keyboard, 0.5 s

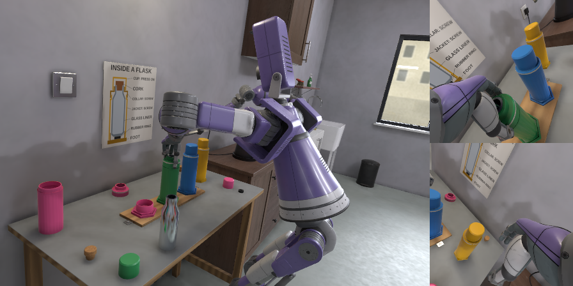R 73 275 1465, 0 100 -1, -97 0 25, 70, tips 15 4 124, 23 89 126, 6 89 126, -10 40 66. L -134 382 1098, 0 100 -1, 47 -1 -88, 65, tips 15 -7 125, 23 -87 125, 6 -87 125, -10 -42 56. Base. Camera 571, 3 24 97, 99 -13 0

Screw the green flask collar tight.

R> x1 L> a1 s1 e40 x15
